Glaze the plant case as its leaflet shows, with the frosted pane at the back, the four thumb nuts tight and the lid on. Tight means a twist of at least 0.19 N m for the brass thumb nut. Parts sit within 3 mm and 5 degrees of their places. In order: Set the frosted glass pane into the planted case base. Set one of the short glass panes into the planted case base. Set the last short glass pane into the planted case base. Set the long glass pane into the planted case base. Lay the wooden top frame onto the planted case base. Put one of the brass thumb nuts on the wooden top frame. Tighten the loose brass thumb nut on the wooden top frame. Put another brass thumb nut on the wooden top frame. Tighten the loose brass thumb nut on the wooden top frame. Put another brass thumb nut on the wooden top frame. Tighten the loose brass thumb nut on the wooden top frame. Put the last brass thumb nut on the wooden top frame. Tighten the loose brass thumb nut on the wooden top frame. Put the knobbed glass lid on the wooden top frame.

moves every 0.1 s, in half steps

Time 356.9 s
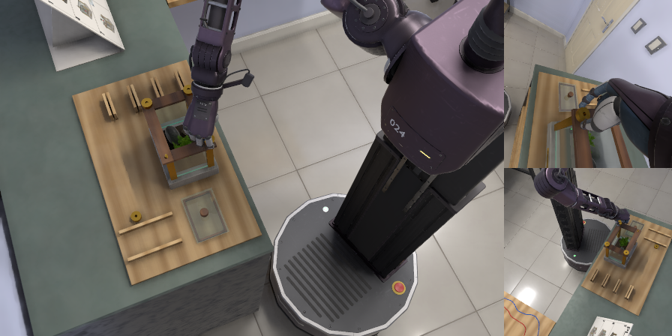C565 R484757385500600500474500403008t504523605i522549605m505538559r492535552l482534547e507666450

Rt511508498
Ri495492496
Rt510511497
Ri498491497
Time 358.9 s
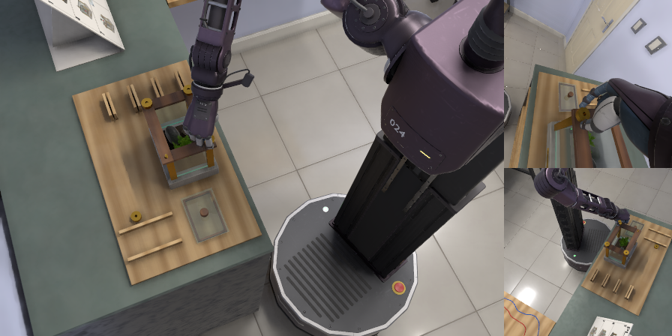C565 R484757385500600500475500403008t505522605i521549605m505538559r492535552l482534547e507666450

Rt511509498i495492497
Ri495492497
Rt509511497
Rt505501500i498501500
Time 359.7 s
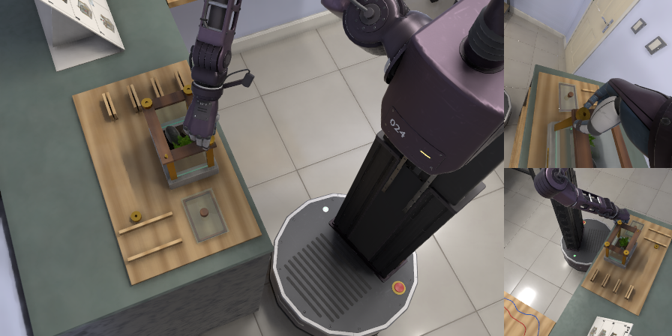C565 R484757385500600500475500403017t515517605i513556605m505538559r492535552l482534547e507666450

Rt488502500i511498500
Rt486505500i513495500
Rt491507500i509494500
Rt498508500i501492499
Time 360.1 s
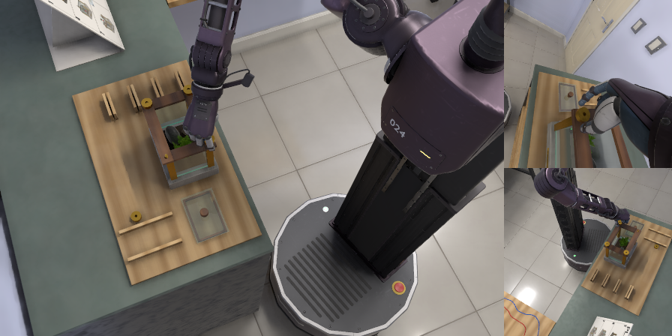C565 R484757385500600500474500403012t501520605i526552606m505538559r492535552l482534547e507666450

Rt505511499i495490497
Rt508511498i494489496
Rt509507499i495492497
Ri496493498
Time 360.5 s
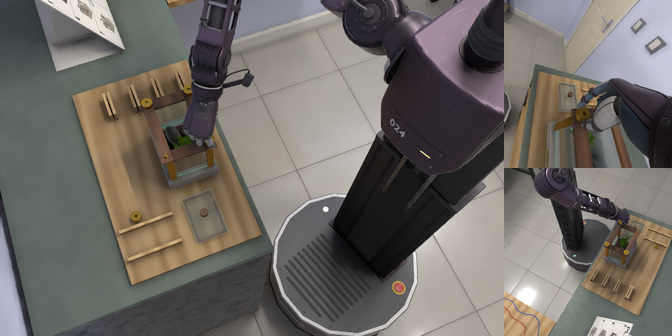C565 R484757385500600500474500403005t503525605i524548605m505538559r492535552l482534547e507666450

Rt509507499i495493497
Rt509507498i494493497
Rt510508498i494493497
Rt510509498i494493497
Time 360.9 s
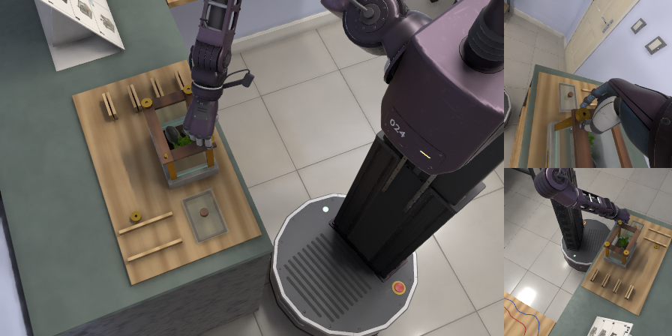C565 R484757385500600500475500403010t506521605i519550605m505538559r492535552l482534547e507666450

Rt510510498i495492497
Rt510511497
hold
Rt504509498i500493498
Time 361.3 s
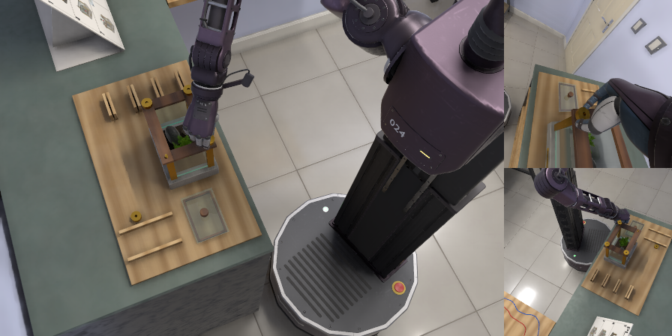C565 R484757385500600500475500403012t513520605i514552605m505538559r492535552l482534547e507666450

Rt503502499i500499499
Rt502497500i499505500
Rt502496500i499505500
hold
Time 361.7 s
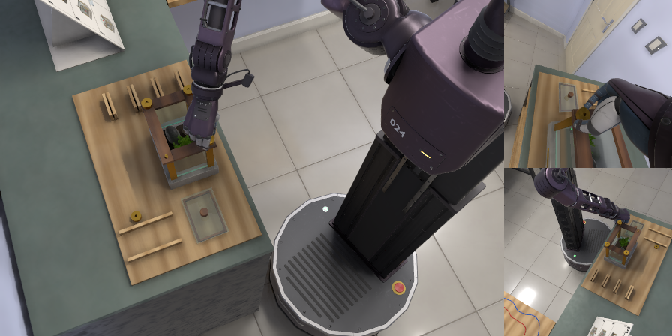C565 R484757385500600500474500403018t515517605i513556605m505538559r492535552l482534547e507666450

Rt500498500
Rt499499500
Rt500501500
Rt499501500i500501500m500500501r500500501l500500501
Rt498502500i500503500m500500502r500500502l500499503
Rt498502500
Rm500500502r500500502l501499502
R502500499
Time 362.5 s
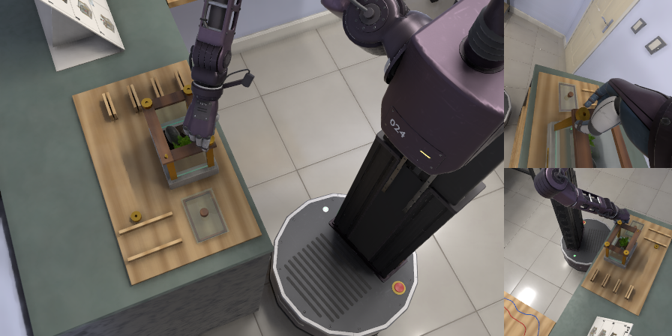C565 R484757385500600500474500403018t513518605i513560605m505538561r492535554l482533550e508666450

hold
R502498499m500499501r500499501
hold
hold
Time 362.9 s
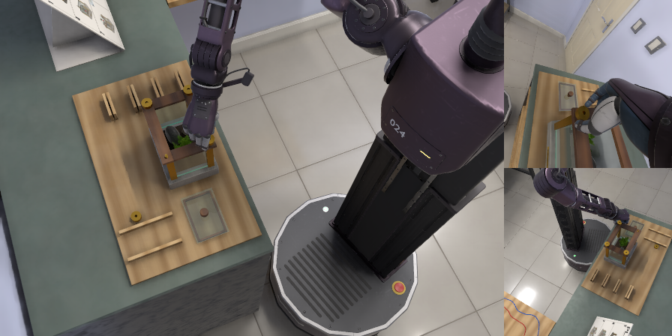C565 R484757386500600500474500403017t513518605i513560605m505537562r492534555l482533550e508666450

hold
hold
R503500495
R505502494
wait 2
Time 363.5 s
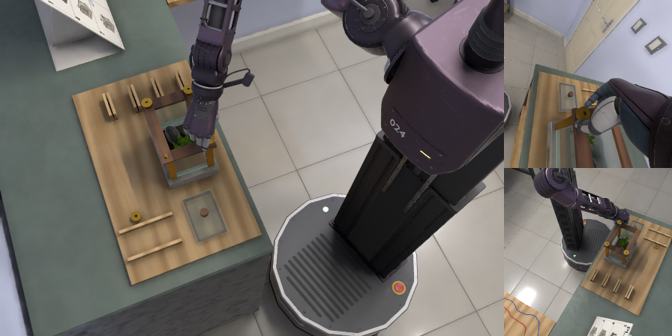C565 R484757386500600500475500403017t513518605i513560605m505537562r492534555l482533550e508666450

Rt500503500i500497500
Rt500506500i500495500
Rt500506500i500495500
Rt500501500i500495500
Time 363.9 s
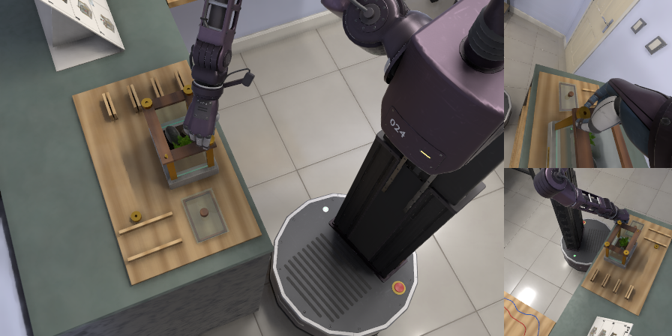C565 R484757386500600500474500403012t513521605i513555606m505537562r492534555l482533550e508666450

Ri501495500
Rt500505499i500497499
Rt500510498i501494498m500500499r500500499l500500499
Rt501513497i501492497m500500497r500500497l500500498
hold
Rm500500497l501500498
Rt500511497i501491498m500500497r500500498l501500498
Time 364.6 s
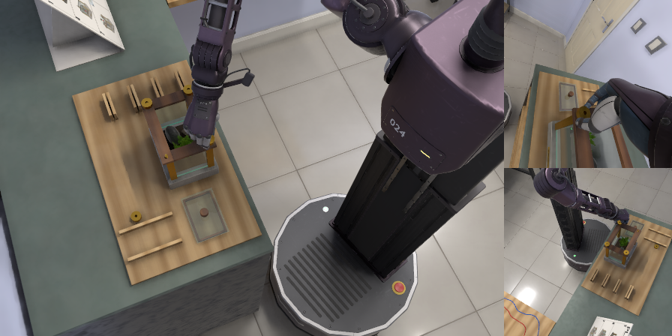C565 R484757386500600500474500403010t513523605i513554605m506537559r492534553l482533548e508666450

Rr500500498
Rm500500497r500500498l500500498
hold
Rm500500498r500500498l500500498
Rm500500498r500500498
hold
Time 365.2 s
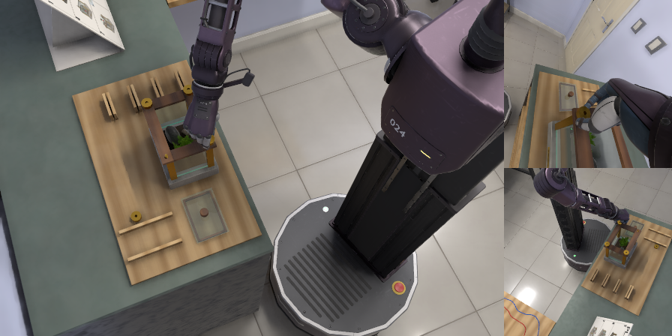C565 R484757386500600500474500403010t513522605i513554605m506537554r492533549l482533544e508666450

hold
Rm500501499r500501499l500501499
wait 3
Rr500501499l500501499
hold
hold
Rt500507498i501493498m500500501r500500501l500500501
Rt500498500i500502500m500500502r500499502l500499502
Rt499495500i500505500
Rt495497500i504504500m500500502r500499502l501499502
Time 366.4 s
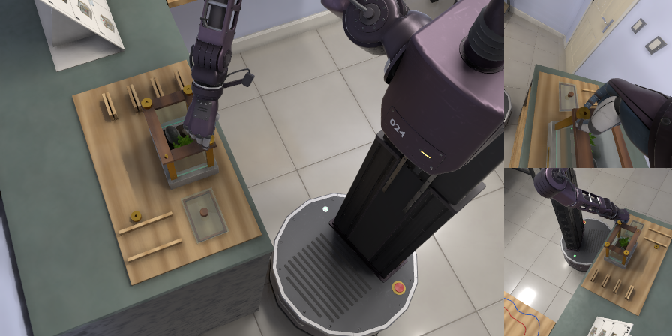C565 R484757385500600500474500403016t513519605i513557605m506538555r492534549l482534545e508666450

Rt490500500i510500500m500500502r500500502
Rt487505500i513496500r500500502
Rt489506500i511494500m500500502l500500501
Rt496508500i504493500r500500501
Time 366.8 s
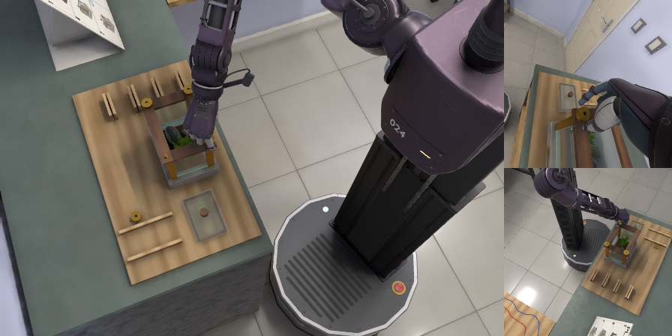C565 R484757385500600500474500403010t499523605i527553606m506538557r492534551l482534546e508666450

Rt503510500i497491499r500500501l500500501
Rt508512499i493489497
Rt510507500m500500501r500500501
hold
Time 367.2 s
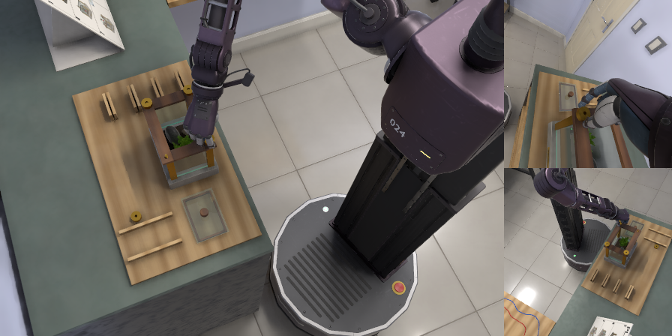C565 R484757386500600500474500403004t501527605i524549606m506538558r492534552l482534547e508666450

Rt509506499i496493497
Rt509507498i495493497
Rt510507498l500500501
Rt511508498i494493497
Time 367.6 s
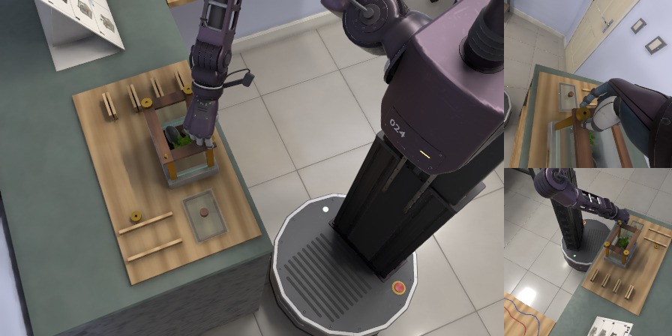C565 R484757385500600500475500403007t504524605i520551606m506538559r492534552l482534547e508666450

Rt511509498
Rt511510498i495492497
Ri497491497
Rt505500500i497501500
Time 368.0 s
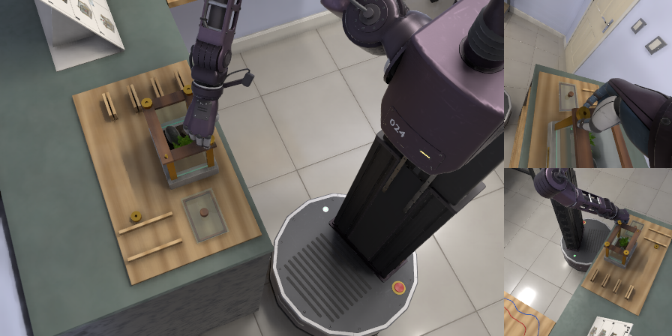C565 R484757386500600500475500403011t510522605i514553606m506538559r492534553l482534548e508666450

Rt503498499i498504500
Rt502496499i499505500r500500501
Rt499498500i502504500
Rt493500500i508501500
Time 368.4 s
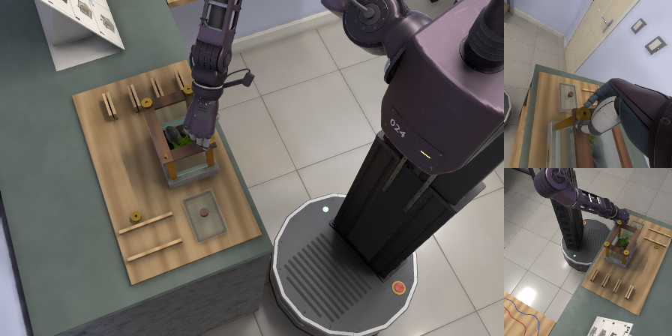C565 R484757385500600500474500403017t511518605i514558606m506538559r492534553l482534548e508666450

Rt488504500i512497500
Rt487507500i512494500
Rt493507500i507493500
Rt501509500i500491499
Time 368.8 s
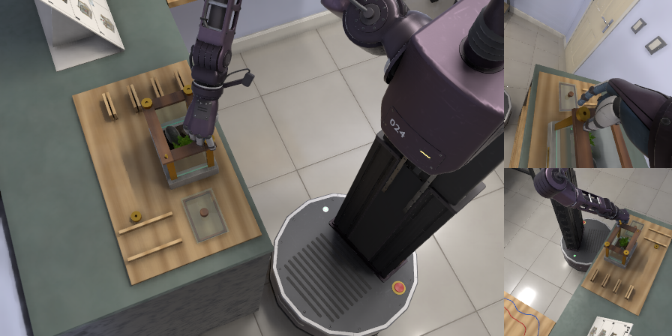C565 R484757386500600500474500403008t498524605i527552606m506538559r492534553l482534548e508666450

Rt508511499i495489497
Rt509511499i494489497
Rt509507499i495493497
Rt509506499
Rt509506499i494493497
